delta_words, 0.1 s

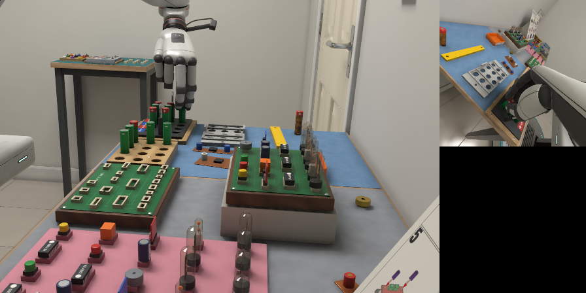R -90 266 1210, -2 100 -5, 17 -4 -98, 8, tips 21 53 176, 34 80 177, 8 83 178, -14 61 80, -31 59 72. Base. Camera 338, 1 31 95, 100 -4 0

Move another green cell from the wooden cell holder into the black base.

R down 2 close 8t500507498i499497499m500494498r500500500l501500500 B500500500
